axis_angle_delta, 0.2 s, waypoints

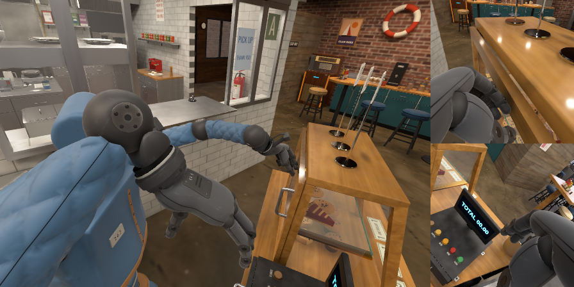R 428 -240 332, 0 0 -100, 100 0 0, 96, tips 17 -13 122, 29 106 123, 6 107 125, -18 107 121. L 695 178 202, 59 -23 -78, -36 -93 0, 18, tips 17 -29 124, 25 -63 124, 6 -65 124, -13 -40 67. Camera 444 -460 620, -5 88 -47, 99 9 6

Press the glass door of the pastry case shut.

right position: 0.2 -0.1 -0.1
left position: 0.3 -0.3 0.0; rotation: -0.07 -0.49 -0.87 0.6; gripper: 2.0; thumb: 0.0 0.1 -0.1; index: 0.0 -0.3 0.1; middle: 0.0 0.0 0.0; ring: 0.0 0.1 0.0
